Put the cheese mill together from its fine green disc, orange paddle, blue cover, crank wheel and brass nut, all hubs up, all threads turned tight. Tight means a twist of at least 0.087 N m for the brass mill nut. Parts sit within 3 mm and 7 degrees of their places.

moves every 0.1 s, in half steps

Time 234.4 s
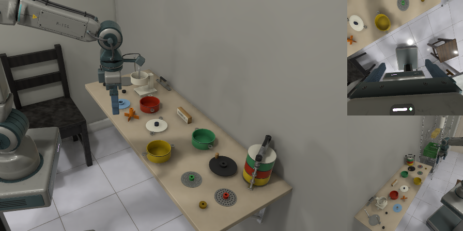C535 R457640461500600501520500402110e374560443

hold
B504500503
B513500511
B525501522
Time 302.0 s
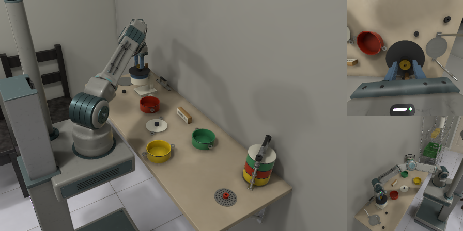C535 R457695643500600500435500576041e461620556

R500500500
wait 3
R502502499
hold
hold
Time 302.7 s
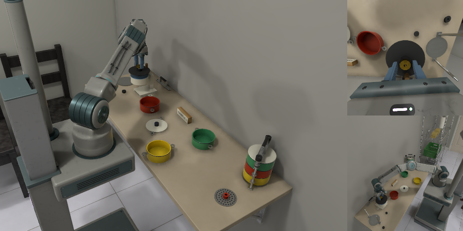C535 R457695643500600500435500576041e461620556

hold
R500500500500504500477
R500500500500512500500
R500500500500544500500
R500500500500580500500
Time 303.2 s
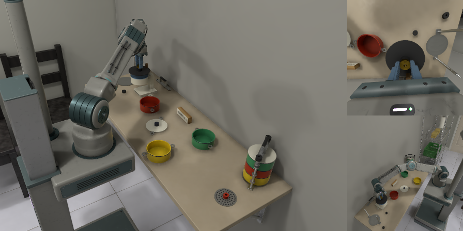C535 R457695643500600500441500581028e460620556

R500500500500600500500
R500500500502606499500
R500498500502606499500
R500498500502606499500
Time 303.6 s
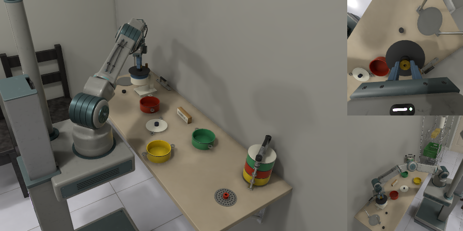C535 R457695643500600500510500600028e457619557

R498498501502608499500
R499498503502608499500e490496500
R499498503502606499500
R499498503504606499500
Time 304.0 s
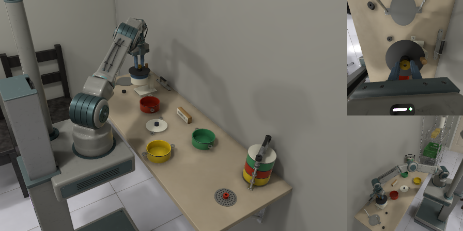C535 R457695643500600499583501556028e454618557

R499498503503608498500
R501498504502608499500
R501498504502606499500
R502498503503606498500
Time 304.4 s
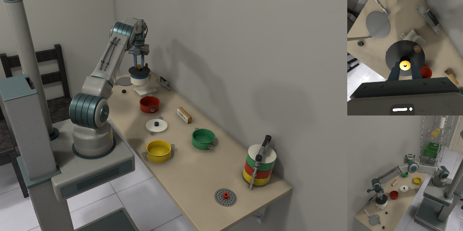C535 R457695643499600499598500480027e451617558

R501498502503608498500
R501498502502608499500
R501498502501606497500
R501498502501606497500
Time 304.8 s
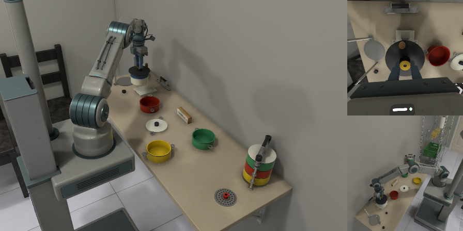C535 R457696643499600500555500417027e447616558

R501498502501608497500
R501498502501608497500
R500498500501606497500
R498498501501606497500
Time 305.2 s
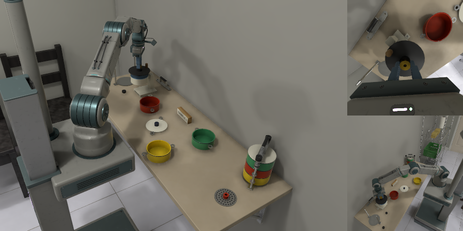C535 R457696643499600500480500402027e444616558

R498498501501608497500
R498498501502608499500
R498498501500606500500
R498498501500600500500
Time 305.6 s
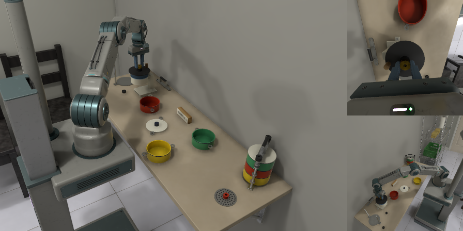C535 R457696643500600500422500438027e440616559

R498498501502564499500
hold
hold
hold
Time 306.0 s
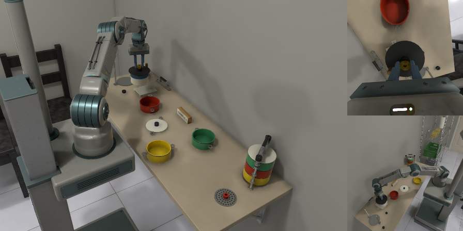C535 R457696643500600500404500472027e438616559

R498498501500498500514
R498498501500488500500
R500498500500452500500
R503500498500414500500
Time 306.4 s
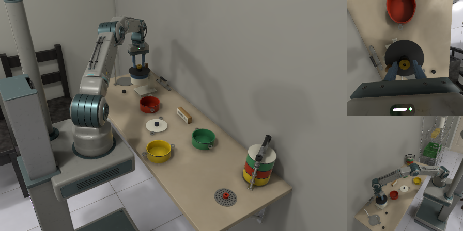C535 R457695643500600500413500450041e439617559

R503500498500396500500
R500500500500392500500
R500500500500392500500
R502500499500394500500
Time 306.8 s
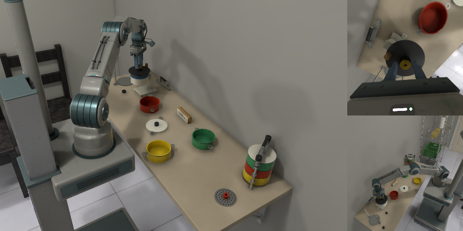C535 R457695643500600500465500406041e442616559

R502500499500394500500
R500500500500392500500
R500500500500392500500
R502498499498394501500
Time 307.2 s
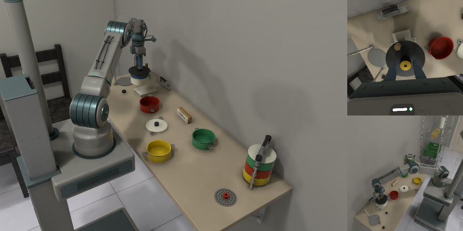C535 R457696643500600501542501409041e446616558

R502498499498394501500
R502500499500392500500
R499502498500392500500
R500500500500394500500
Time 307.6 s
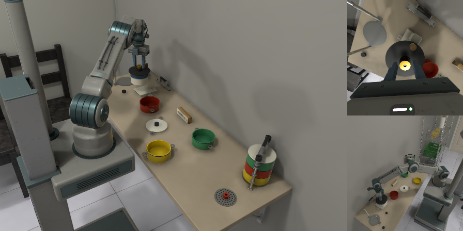C535 R457695643500600500597500475041e450616557

R500500500500394500500
R502500499499392498500
R502500499497392499500
R500500500498394501500
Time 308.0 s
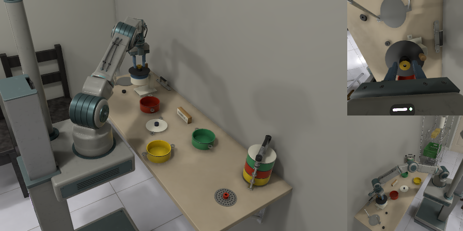C535 R457695643500600500590500543041e453617557

R500500500498394501500
R499498498500392500500
R500500500500392500500e522508497
R500500500498394501500
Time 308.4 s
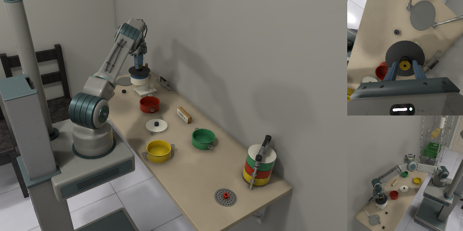C535 R457695643500600500524500597041e457618557

R503500501498394501500
R500500500500392500500
R502500499500392500500
R502500499498400501500
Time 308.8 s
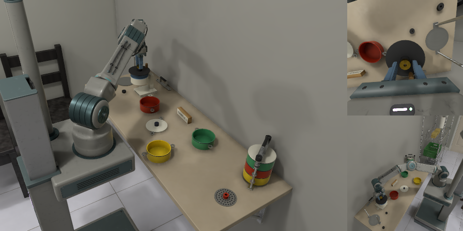C535 R457695643500600500456500590041e460620556

R500500500500436500500
hold
hold
hold
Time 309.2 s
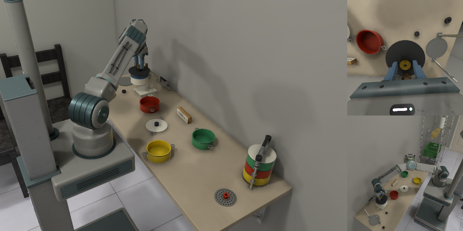C535 R457695643500600500433500574041e461621556

R500500500498504501477
R500500500500512500500
R500500500500546500500
R500500500500580500500
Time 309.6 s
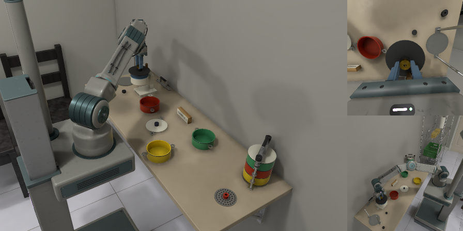C535 R457695643500600500445500583029e461621557

R500500500502600499500
R500500500502606499500
R500500500502606499500
R498500501502606499500
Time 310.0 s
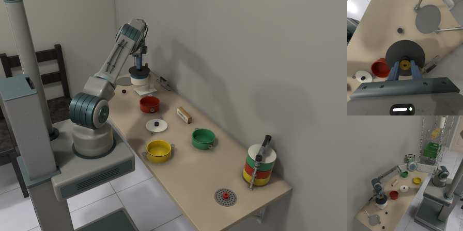C535 R457695643500600499526501596029e458619557

R498500501502608499500
R499500503502608499500
R499500503503608498500
R499500503503608498500
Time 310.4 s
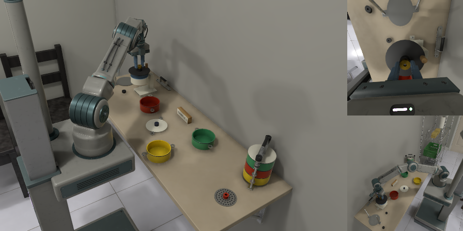C535 R457696643499600499587501549029e454618557

R501500504503608498500
R501498504502606499500
R501498504502608499500
R501498504502608496500
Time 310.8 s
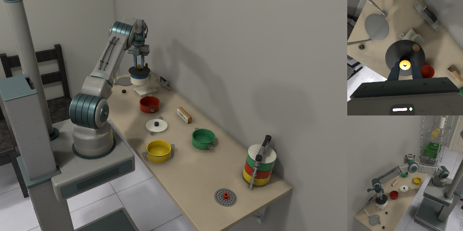C535 R457696643499600500596501472029e451617558

R501498504502608496500
R501498504501608497500
R502498503501608497500
R502498503501606497500
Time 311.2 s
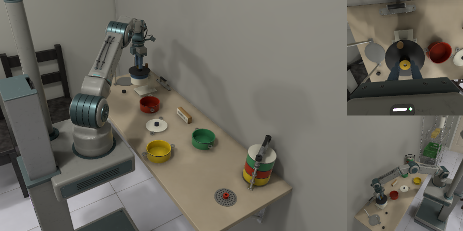C535 R457696643499600500547500412029e447616558

R502498503501606497500
R502498503501608497500
R501498502501608497500
R501498502501608497500
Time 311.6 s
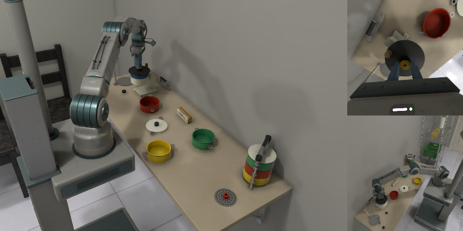C535 R457696643500600500480500402029e443616559

R501498502502608499500
R502498499502608499500
R502498499502606499500
R500498500501600497500
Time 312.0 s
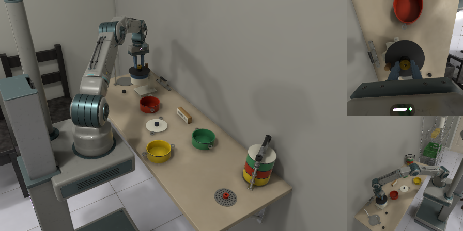C535 R457696643499600500416499445029e439616559

R500498500501564497500
hold
hold
R499498498502500499500
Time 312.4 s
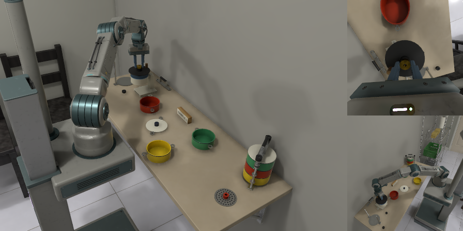C535 R457696643499600500404500471029e438617560

hold
hold
R499498498499498498512
R501498497499490498500
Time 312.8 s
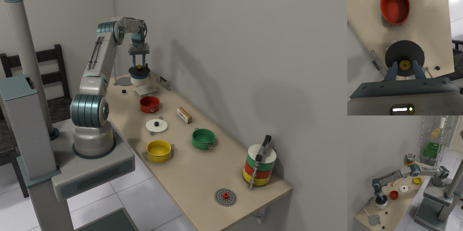C535 R457696643500600500405500470041e438617560

R502500499500454500500
R502500499500416500500e521494495
R502500499500396500500
R502500499500392500500
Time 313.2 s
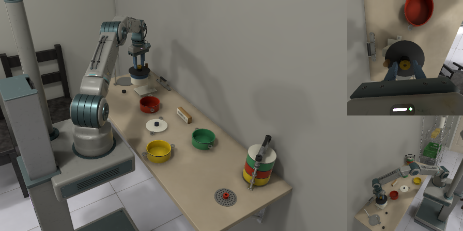C535 R457696643500600500439500421041e441616559

R500500500500392500500
R500500500500394500500
R502498499498394501500
R500498500498394501500
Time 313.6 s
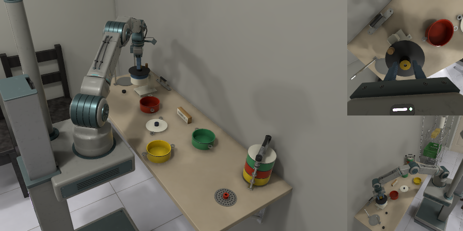C535 R457696643500600500504500400041e445616558

R501500502500394500500
R500500500500392500500
R502500499498392501500
R502500499498394501500
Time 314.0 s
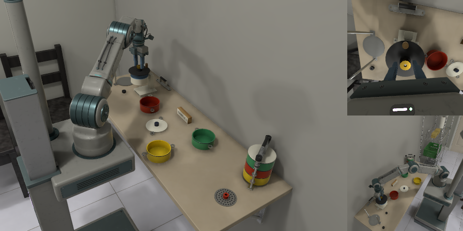C535 R457696643500600500580500440041e448616558

R502502499500394500500
R499500498500392500500
R500498500500392500500
R503500501500394500500
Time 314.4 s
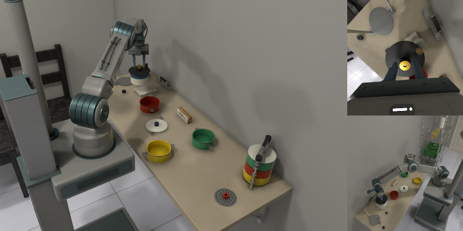C535 R457696643500600501599500514041e452617557

R502500499497394499500
R501500497497394499500
R500500500500392500500
R500500500500392500500
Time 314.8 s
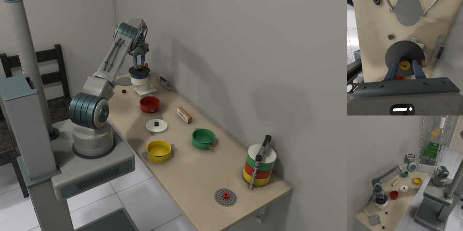C535 R457696643500600500560500580041e455618557

R500500500500394500500
R500500500498394501500
R502500499498394501500
R502500499500392500500
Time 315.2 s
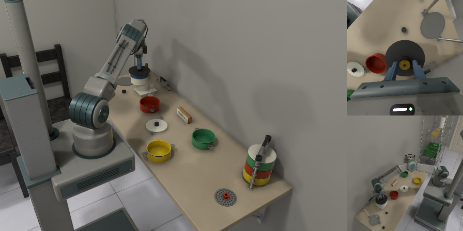C535 R457696643500600500495500600041e458620557

R500500500500392500500
R500500500498400501500
R500500500498438501500
R500500500500476500500
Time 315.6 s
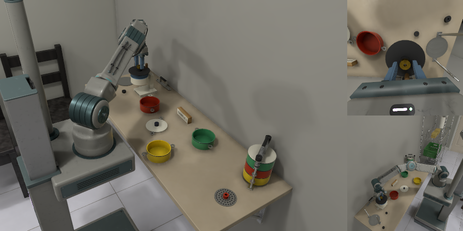C535 R457696643500600500435500576041e461621557

hold
hold
R502500499500504500477
R501500497500514500500
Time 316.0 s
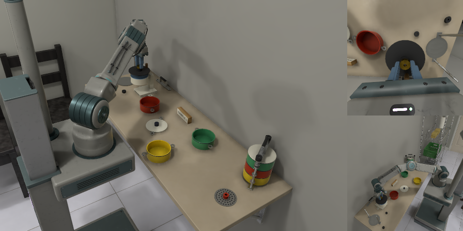C535 R457696643500600500435500576028e461621557

R499500498500544500500
R499500498500578500500e496498501
R499500498502596499500
R500500500502602499500
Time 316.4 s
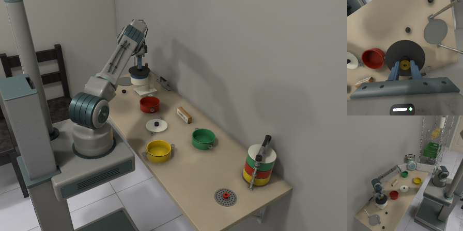C535 R457696643500600500477500597028e460620557

R500500500502604499500
R498500501502604499500
R498498501502604499500
R499498503503604501500
